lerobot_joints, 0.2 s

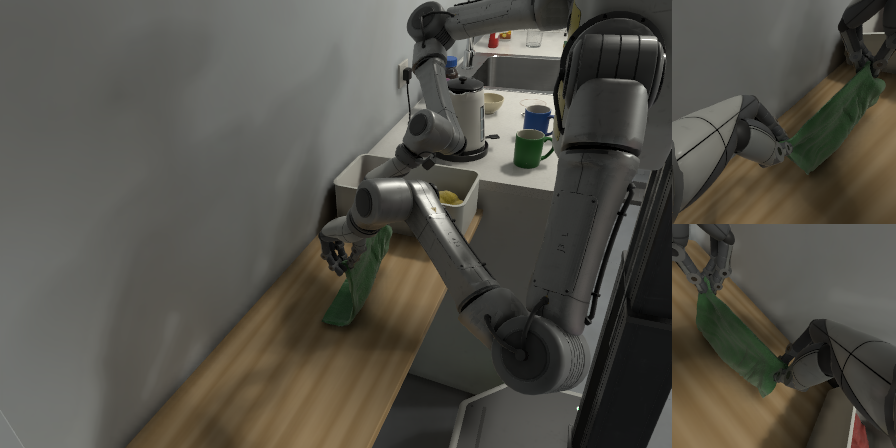R joints 74 32 -114 122 12 -68 119, 475 29 165, -3 9 -100, 95 31 0, 0, tips 17 44 135, 26 55 136, 3 50 135, -11 49 131. L joints 0 37 -27 132 21 -74 30, 476 230 173, -2 -8 -100, -96 29 -1, 0, tips 19 -51 132, 20 -63 136, 5 -57 134, -12 -54 132. Torso joints 919. Camera 139 1014 818, 35 -77 -54, -92 -38 -6
{"right_j1.pos": 73.9, "right_j2.pos": 32.3, "right_j3.pos": -114.2, "right_j4.pos": 122.2, "right_j5.pos": 12.0, "right_j6.pos": -68.1, "right_j7.pos": 119.5, "right_grip.pos": 0, "right_thumb_x.pos": 17.4, "right_thumb_y.pos": 44.1, "right_thumb_z.pos": 134.5, "right_index_x.pos": 25.8, "right_index_y.pos": 55.0, "right_index_z.pos": 136.0, "right_middle_x.pos": 2.8, "right_middle_y.pos": 50.2, "right_middle_z.pos": 134.7, "right_ring_x.pos": -11.3, "right_ring_y.pos": 49.1, "right_ring_z.pos": 130.7, "left_j1.pos": 0.2, "left_j2.pos": 37.4, "left_j3.pos": -26.5, "left_j4.pos": 132.3, "left_j5.pos": 21.5, "left_j6.pos": -74.4, "left_j7.pos": 29.6, "left_grip.pos": 0, "left_thumb_x.pos": 18.8, "left_thumb_y.pos": -50.7, "left_thumb_z.pos": 131.5, "left_index_x.pos": 19.5, "left_index_y.pos": -63.0, "left_index_z.pos": 136.4, "left_middle_x.pos": 4.6, "left_middle_y.pos": -56.9, "left_middle_z.pos": 134.2, "left_ring_x.pos": -11.6, "left_ring_y.pos": -53.9, "left_ring_z.pos": 131.7, "t1.pos": 918.5}

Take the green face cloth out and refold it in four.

{"right_j1.pos": 71.9, "right_j2.pos": 31.5, "right_j3.pos": -114.8, "right_j4.pos": 121.9, "right_j5.pos": 10.0, "right_j6.pos": -69.2, "right_j7.pos": 120.0, "right_grip.pos": 0, "right_thumb_x.pos": 21.4, "right_thumb_y.pos": 78.0, "right_thumb_z.pos": 116.7, "right_index_x.pos": 18.8, "right_index_y.pos": 32.7, "right_index_z.pos": 125.8, "right_middle_x.pos": 5.8, "right_middle_y.pos": 40.8, "right_middle_z.pos": 129.6, "right_ring_x.pos": -11.2, "right_ring_y.pos": 51.1, "right_ring_z.pos": 131.5, "left_j1.pos": -2.3, "left_j2.pos": 37.0, "left_j3.pos": -27.3, "left_j4.pos": 132.0, "left_j5.pos": 19.5, "left_j6.pos": -72.5, "left_j7.pos": 29.1, "left_grip.pos": 0, "left_thumb_x.pos": 20.9, "left_thumb_y.pos": -74.3, "left_thumb_z.pos": 119.2, "left_index_x.pos": 21.1, "left_index_y.pos": -40.4, "left_index_z.pos": 126.8, "left_middle_x.pos": 5.6, "left_middle_y.pos": -49.6, "left_middle_z.pos": 130.1, "left_ring_x.pos": -11.6, "left_ring_y.pos": -54.0, "left_ring_z.pos": 131.7, "t1.pos": 918.5}
